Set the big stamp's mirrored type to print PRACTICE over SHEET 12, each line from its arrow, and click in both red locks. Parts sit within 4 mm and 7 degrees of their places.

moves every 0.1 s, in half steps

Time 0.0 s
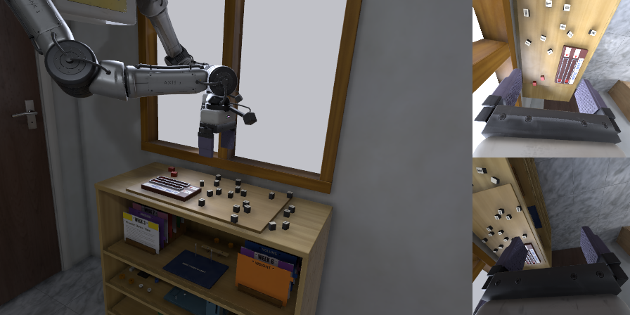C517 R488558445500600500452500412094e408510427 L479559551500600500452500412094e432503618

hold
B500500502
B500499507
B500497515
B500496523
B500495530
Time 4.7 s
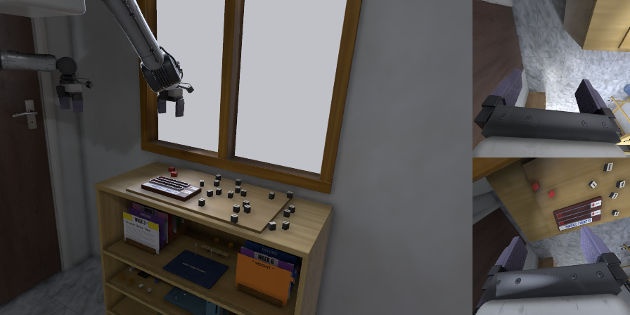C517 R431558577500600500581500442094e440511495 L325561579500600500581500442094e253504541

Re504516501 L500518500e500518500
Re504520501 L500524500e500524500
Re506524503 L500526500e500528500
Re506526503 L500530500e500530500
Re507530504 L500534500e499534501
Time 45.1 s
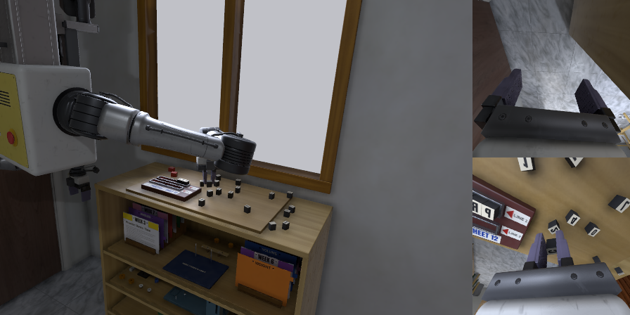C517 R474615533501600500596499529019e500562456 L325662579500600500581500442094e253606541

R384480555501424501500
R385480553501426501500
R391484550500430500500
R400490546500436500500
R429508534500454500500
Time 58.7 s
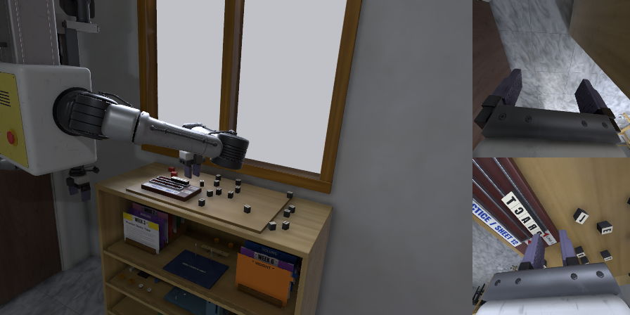C517 R463615543500600501576500564029e497564469 L325662579500600500581500442094e253606541

R624512464500554500500e518486429
R627512464500556500500e514486436
R627512464500556500500e510488443
R624512464500554500500e506494453
R624512464499554499500e505492463
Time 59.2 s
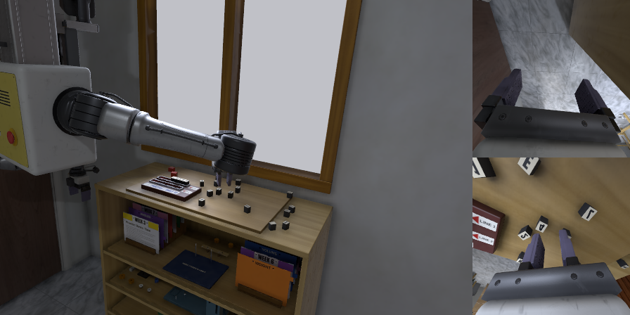C517 R496618533499600500598501520029e500561452 L325662579500600500581500442094e253606541

R625512465499554499500
R624510466501554499500
R624512464501554499500
R624512464500554500500
R624512466500554500500
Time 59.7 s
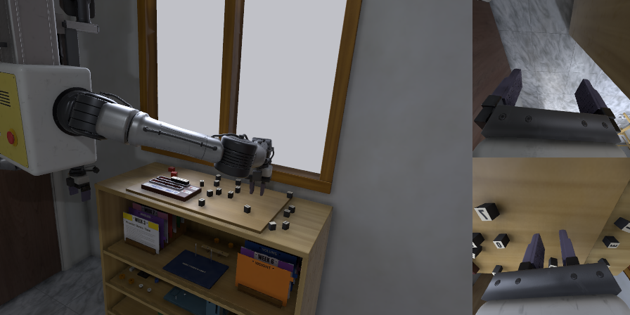C517 R529621523499600500595501470029e501561448 L324662579500600500581500442094e253606541

R622512468499554499500
R621512466500554497500e500500547
R610510470500548497500
R594508474500540497500
R556508488500524500500
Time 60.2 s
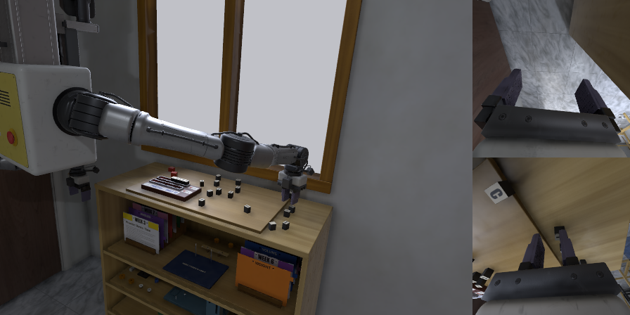C517 R558624515500600500573500431029e499562460 L325662579500600500581500442094e253606541

R520506500
R501504504
hold
R500502500
hold
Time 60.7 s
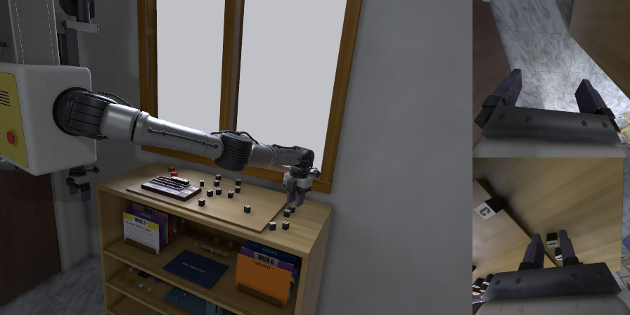C517 R561625514500600500570500429029e499562464 L325662579500600500581500442094e253606541

hold
hold
R500514500
R499528501
R497526500
R497514500499498499471
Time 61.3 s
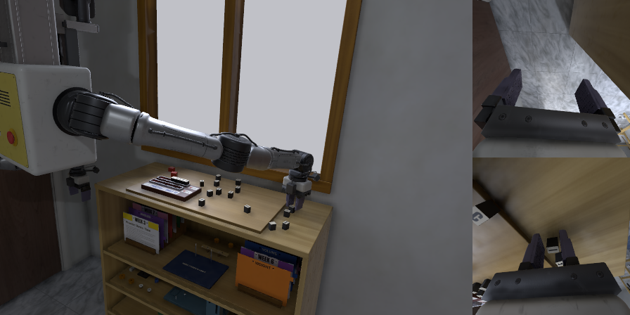C517 R561629514500600500570500429029e498564466 L324662579500600500581500442094e253606541

hold
R501500501500500500500
hold
hold
hold
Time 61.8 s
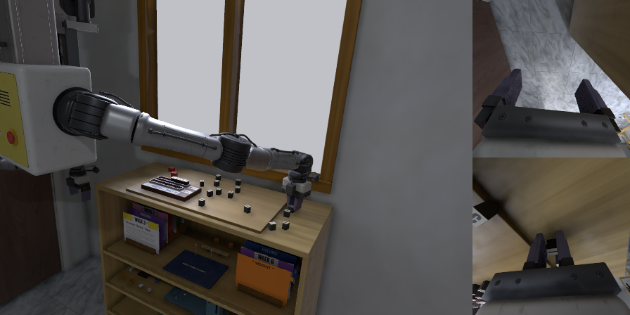C517 R561629515500600500571500429019e497564466 L324662579500600500581500442094e253606541

R499496499
R493480502500496500500
R482464505500492500500
R452462515500480500500
R421470521500466500500e513484432
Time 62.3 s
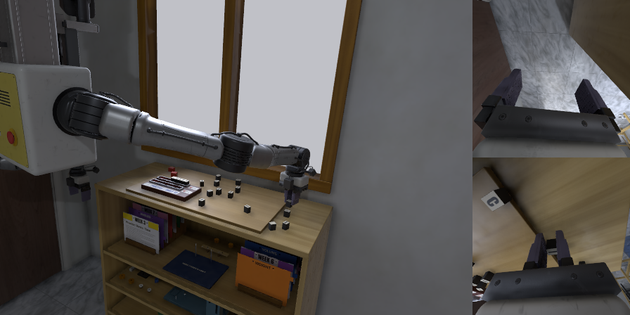C517 R556623516501600500575500434019e500562459 L325662579500600500581500442094e253606541

R394480529500456500500e510486440
R382484533500452503500e505490455
R376488536500448503500
R378488538499448501500
R378488538499448501500
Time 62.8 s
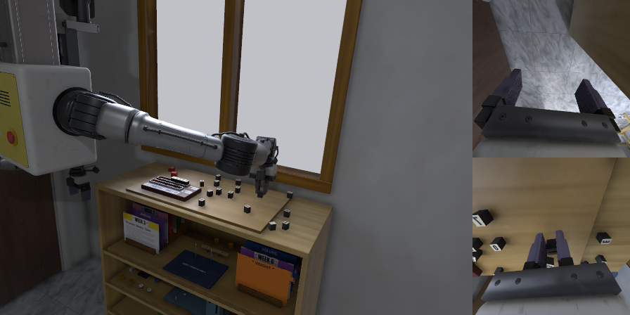C517 R529619523501600500595499468019e501560448 L325662579500600500581500442094e253606541

R376486539501448501500
R378488538501450501500e499502518
R378488538499448501500e498502531
R378486538499448501500e497504538
R378486538500448500500e495504545
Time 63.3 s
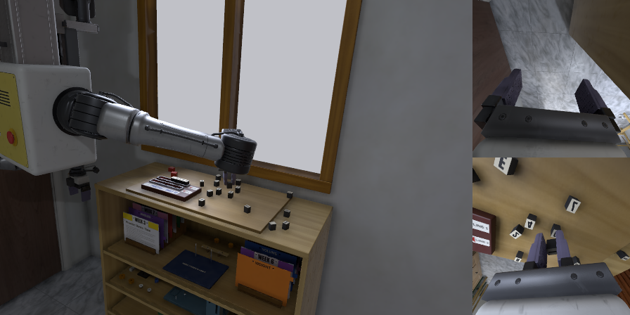C517 R494615534500600500598500518019e500561453 L325662579500600500581500442094e253606541

R378488538500450500500e493504554
R378486538499450501500
R379486536500450503500
R379486536501448501500
R379488536500448500500
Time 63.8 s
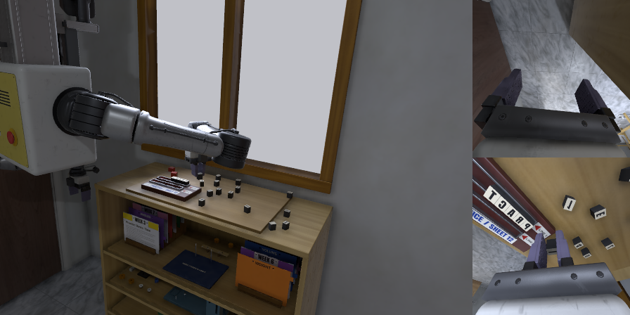C517 R462612544500600501580500561019e497563470 L325662579500600500581500442094e253606541

R379488536500450500500
R386490535500452500500e465500586
R399496530500458500500
R427512521499470501500
R458528512499482501500
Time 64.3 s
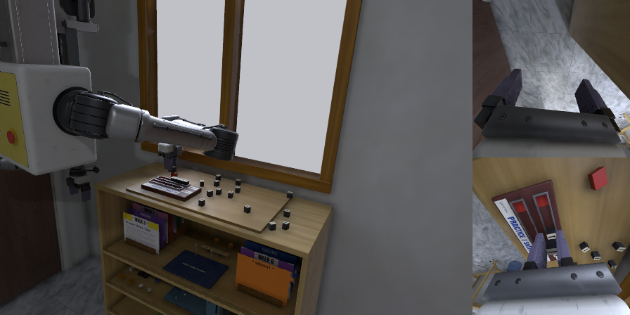C517 R435611552500600500550500587019e488564490 L324662580500600500581500442094e253606541

R482536505
R494536500
R500526500
R501512501
R501504501
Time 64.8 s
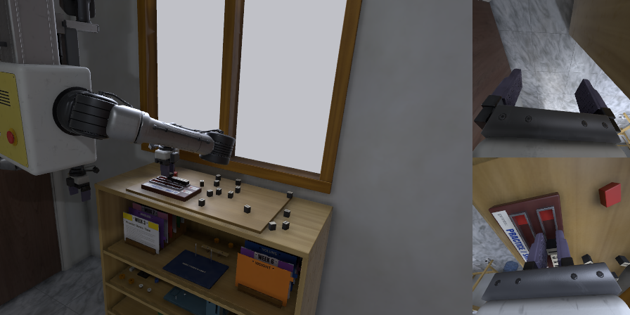C517 R432618553500600500547500588019e486568491 L324662579500600500581500442094e253606541

hold
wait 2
R500502500
hold
R500506500
R500508500
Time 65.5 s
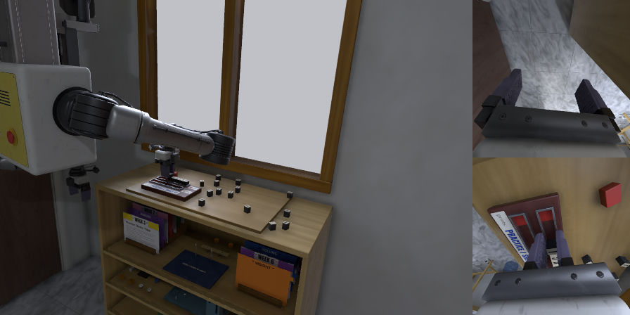C517 R433619553500600500547500588019e486569491 L325662579500600500581500442094e253606541

R501512499
R503510497
R506512497
R504508499
hold
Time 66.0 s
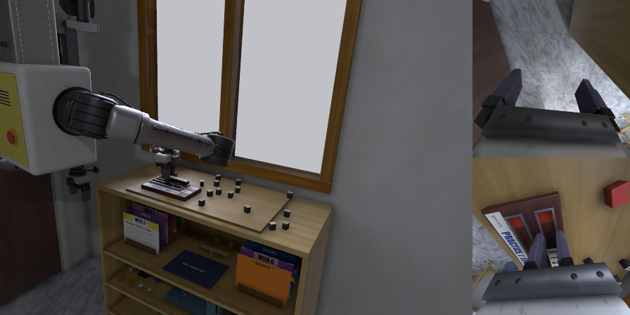C517 R433621552500600500547500588019e486570490 L324662579500600500581500442094e253606541

hold
R501502499500498500510
hold
hold
hold
hold
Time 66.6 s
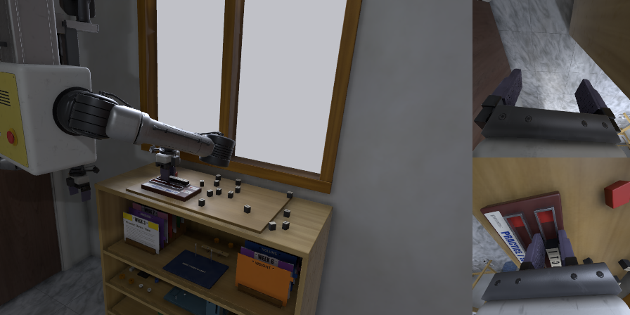C517 R433622552500600500546500589029e486570490 L325662579500600500581500442094e253606541

hold
R501488501
R503466500500502500500
R521456498501508501500
R549462495503518503500
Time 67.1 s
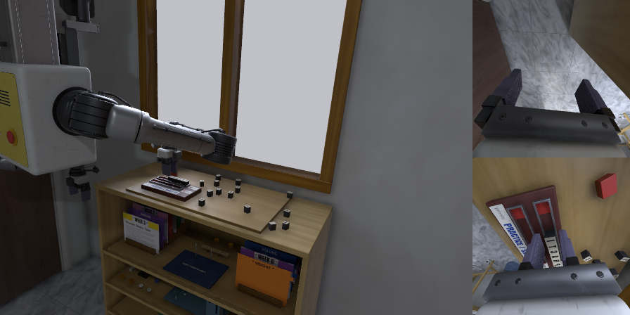C517 R436615552499600501550500587029e488567489 L324662580500600500581500442094e253606540

R580478488503528503500
R609494485504538504500
R623504485504544507500
R628508485504546507500e531488422
R628508485506546506500
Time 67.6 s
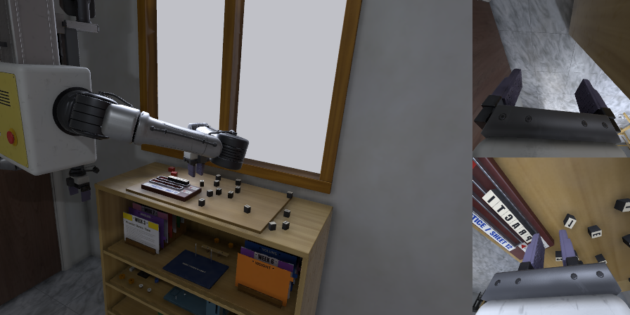C517 R466615548495600505578500563029e496564471 L325662579500600500581500442094e253606541

R628506485506548503500
R627508483506548503500
R626508485507546501500
R626508485507546501500
R627506483507546501500
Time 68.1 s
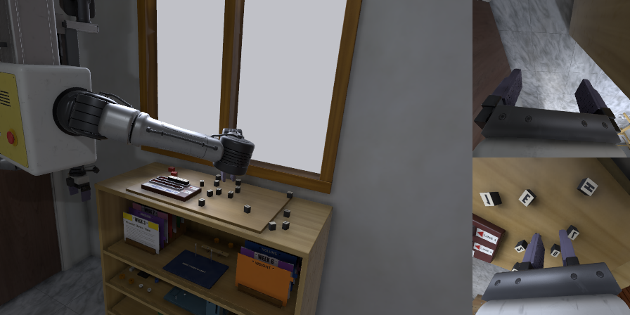C517 R499616544496599513597500525029e499563457 L324662579500600500581500442094e253606541

R628508485508546500500e504494476
R627508486508546500500e503492489
R627508486508546500500
R627506486507546498500
R626508485508546497500
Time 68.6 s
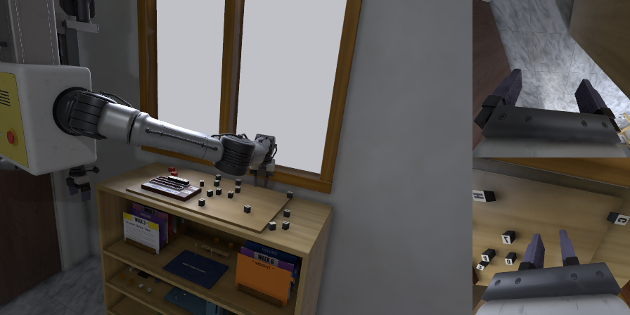C517 R533618540503598520598500483029e500562455 L325662579500600500581500442094e253606541

R626506485508546497500
R619506486506542497500
R609506491506538497500
R576506496504528496500
R535506498503514497500
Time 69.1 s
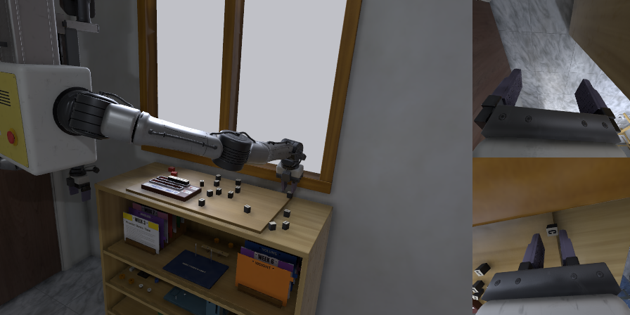C517 R559620536512597523588500452029e498563467 L325662580500600500581500442094e253606541

R507506501
hold
hold
hold
hold
hold
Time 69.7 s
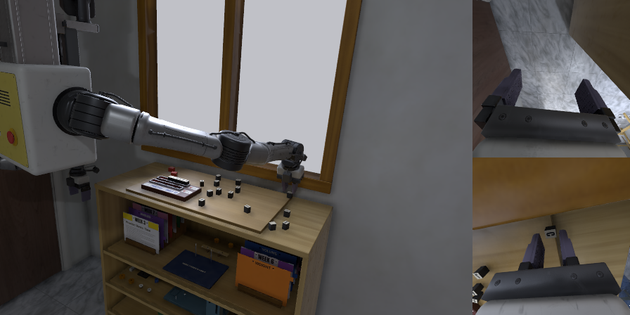C517 R560621536513596523588500452029e497563468 L325662579500600500581500442094e253606541

R499516501500498500500
R499530501
R499528501500498500500
R500512500499498499471
R501502499
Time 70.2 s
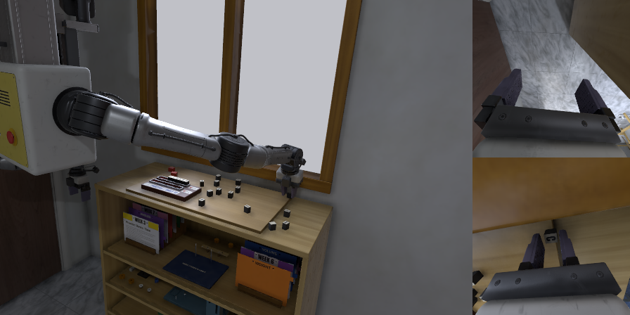C517 R559625537512597523588500453029e496565470 L324662579500600500581500442094e253606541

R500500500500500500500
R500500500
hold
hold
R497498500
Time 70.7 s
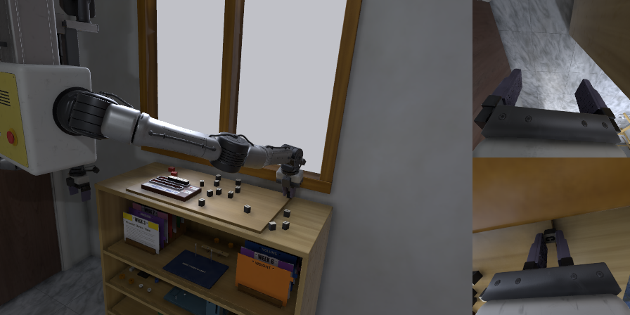C517 R559625536512597523588500453019e496565470 L324662579500600500581500442094e253606541

R486484503500506500500
R468472505500512500500e516486460
R438472507500522500500e519482440
R407480510500532500500
R384488514499538501500
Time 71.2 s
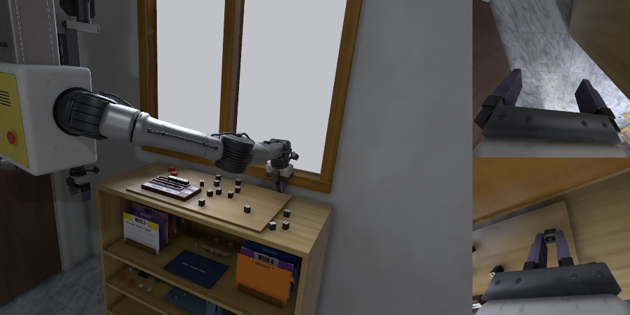C517 R550620538516596521582499443019e499562459 L325662579500600500581500442094e253606541

R376490517500542503500
R373490519501544501500
R374490518500544500500
R373492517499544501500
R373492517499544501500e493510527
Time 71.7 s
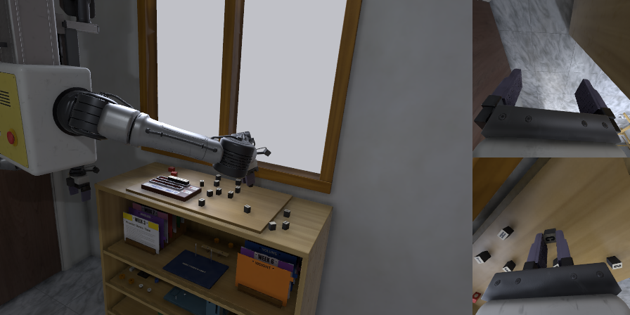C517 R518617542523596514555499416019e499564455 L325662579500600500581500442094e253606541

R373492519501544501500e492510537
R373490519500544500500
R373490519499544501500
R373490519499544501500
R373490519500544500500
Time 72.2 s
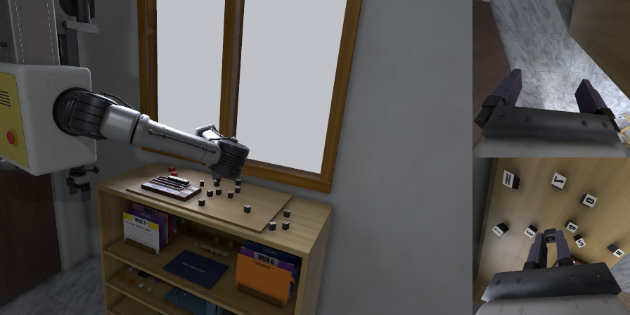C517 R481615547526597503514500401019e495569468 L325662579500600500581500442094e253606541

R374492518500544500500e466524576
R376492517500544500500e469498581
R374490518500544500500e472468590
R374488518500544500500e465464594
R377490518500544503500e454482589
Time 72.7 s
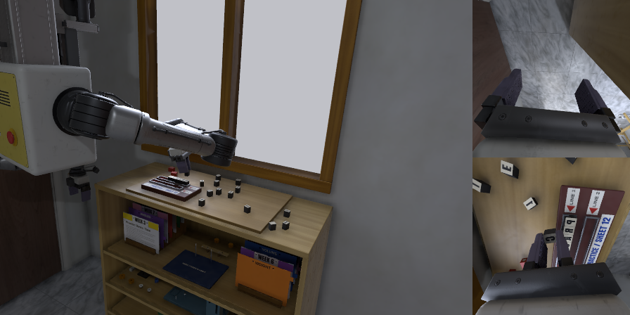C517 R448612552526596493475500403019e487567491 L325662579500600500581500442094e253606541

R393500513500538503500e453492574
R415510510500530500500e457504556
R449522507500518500500e470516532
R477530503500508500500
R496524499
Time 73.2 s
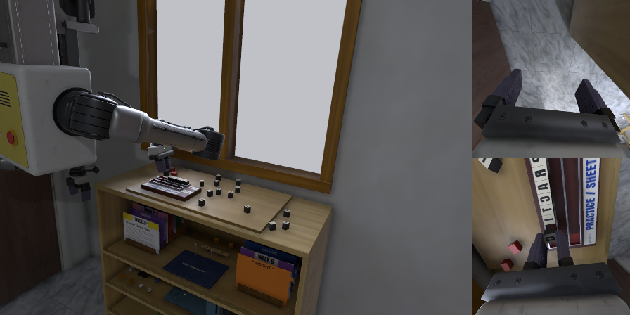C517 R429615554523597488454500411019e477569503 L324662579500600500581500442094e253606541

R501512499
R500506500
hold
hold
hold
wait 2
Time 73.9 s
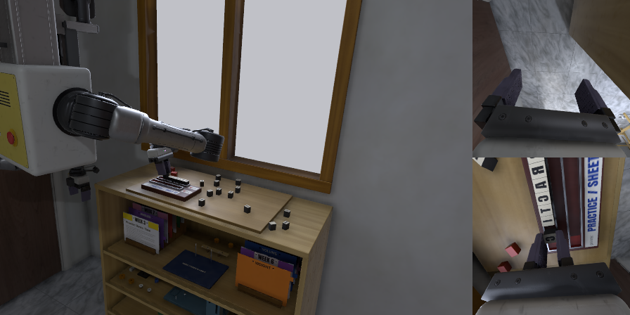C517 R429617554523596488454500411019e477570503 L325662579500600500581500442094e253606541

R500502500501502501500
R500506500
R500510500
R503512500
R504512499
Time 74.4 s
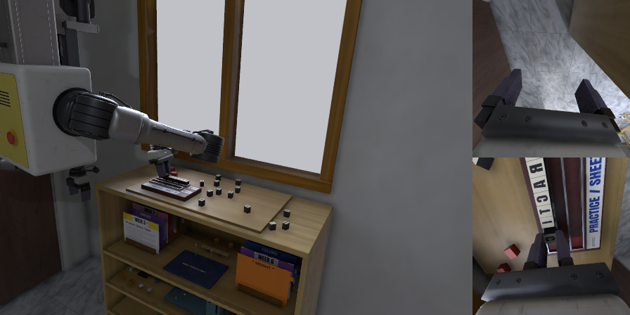C517 R429620554522597488453500412019e477571502 L324662579500600500581500442094e253606541

R504510499
hold
hold
R500502500500500500510
hold
hold
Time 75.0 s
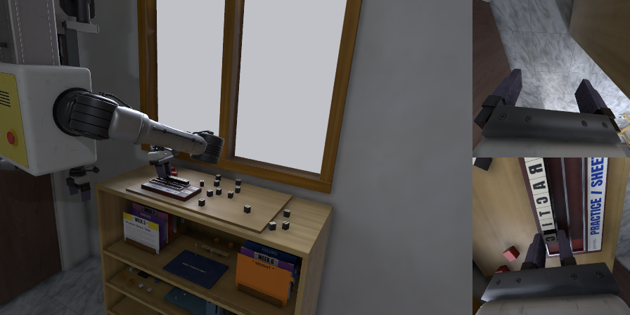C517 R430621554523597488453500412028e477572502 L325662579500600500581500442094e253606541

R500500500
hold
R503484500
R506464500
R524458501500502503500
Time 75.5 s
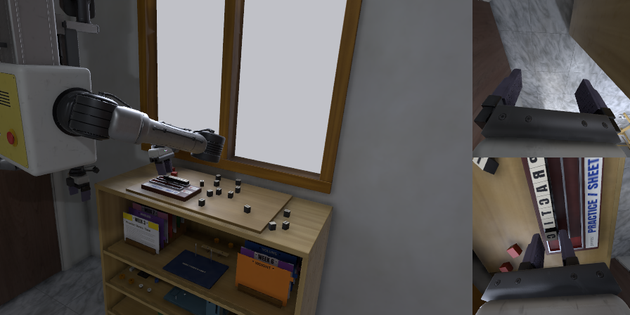C517 R431616554522597488453500412029e478570502 L324662579500600500581500442094e253606541

R551470502503504506500
R584490503504508510500e544482448
R610508503507512513500e548488433
R623518505509512514500e545494427
R623522505509512514500e538498431
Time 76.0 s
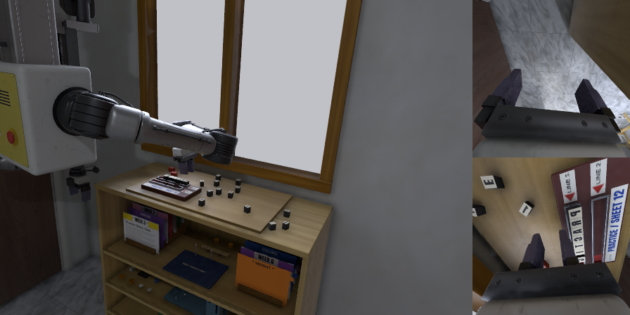C517 R456616555511599492445499416029e488567488 L325662579500600500581500442094e253606541

R623522505510512513500e531498439
R623522505510512513500
R616520503509512511500
R602516504509510511500
R567512503507506507500
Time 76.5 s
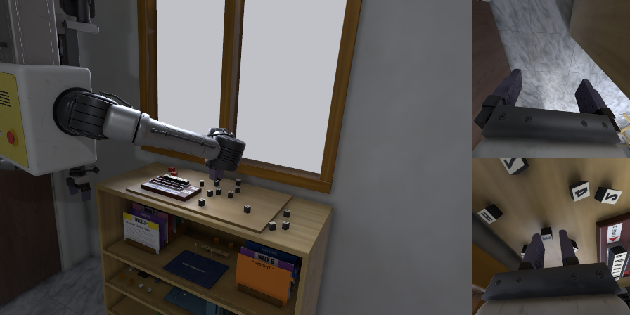C517 R486621556500600499437499422029e494567476 L325662579500600500581500442094e253606541

R527510501
R501506501
hold
hold
hold
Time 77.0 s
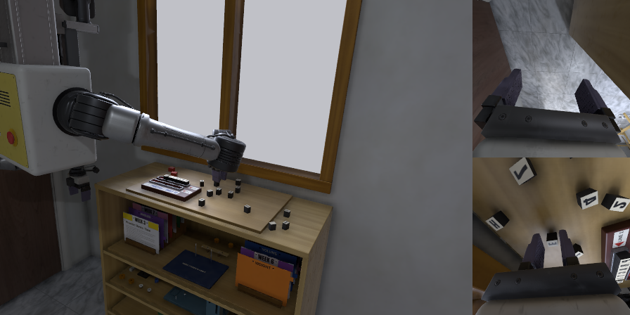C517 R487622556500600500437500422029e494567475 L325662579500600500581500442094e253606541

R499516501
R496530501499502499500
R496526501
R499512501500500500471
hold
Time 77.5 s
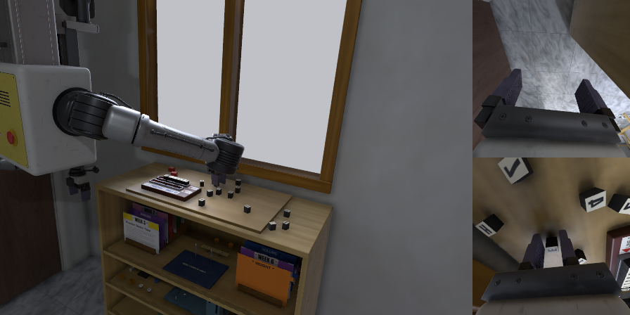C517 R487626556500600500437500423029e493570476 L324662579500600500581500442094e253606541

hold
hold
hold
hold
R500496500
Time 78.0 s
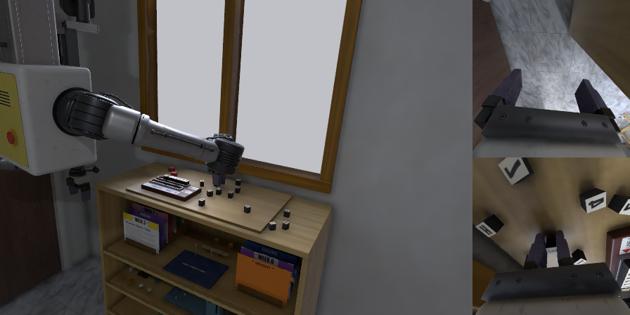C517 R487626556500600500437500423019e493570476 L325662579500600500581500442094e253606541

R496482499500494500500
R490466499500484500500
R475462501500460500500e507476501
R458468501500436500500e504478507
R443478501500414500500e500486511
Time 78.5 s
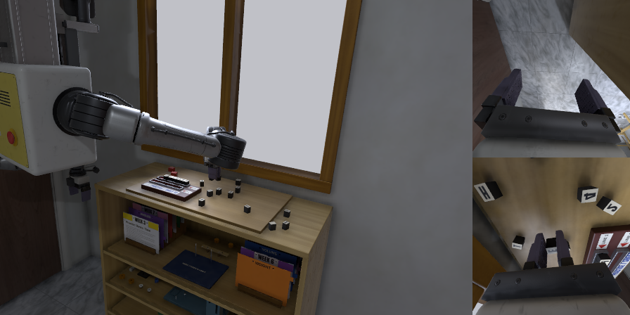C517 R480619556500600500467500405019e494566476 L325662579500600500581500442094e253606541

R435486501500404500500e497490514
R434488503500400500500e496488518
R434488503499398501500e495488523
R435488501499398501500e495488523
R434488500500398500500
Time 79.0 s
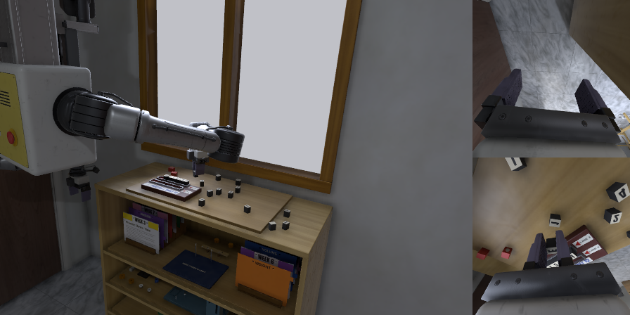C517 R464616557500600500548500412019e493563481 L325662579500600500581500442094e253606541

R434488500500398500500
R435488501500398500500
R435488501499398501500
R435488501499398501500e488484533
R432488501500398500500e485482536
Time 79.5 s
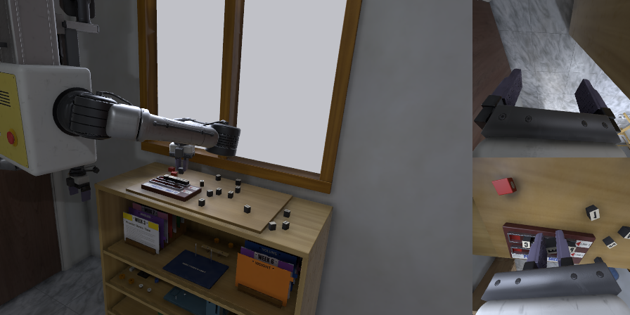C517 R445612557500600500600500495019e490560488 L325662579500600500581500442094e253606541

R435488501500398500500e484486534
R434488500500398500500e481488537
R435490501500400500500e480486539
R438492501500406500500
R445498503500416500500
